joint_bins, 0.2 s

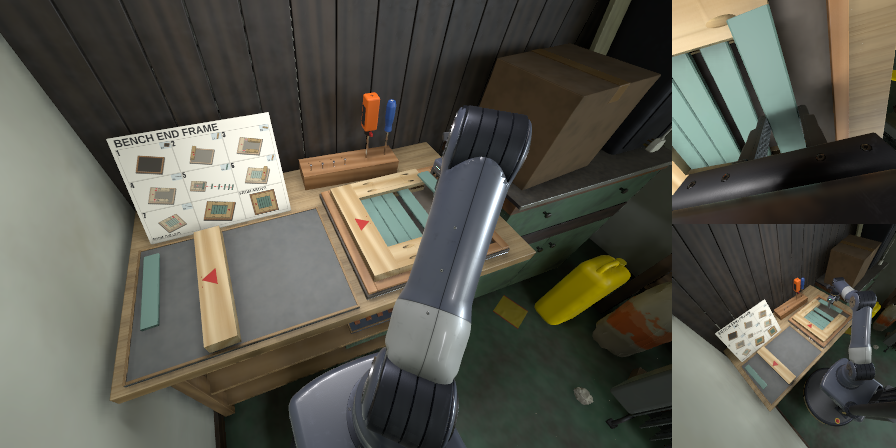R joints 42 54 53 0 73 -45, 499 -396 98, 0 0 -100, 5 -100 0, 38. Torso joints 507. Base. Head -20 49. Camera 15 125 680, 62 -23 -75, -35 -94 0

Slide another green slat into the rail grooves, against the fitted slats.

137 145 104 128 135 119 0 128 128 128 128 128 128
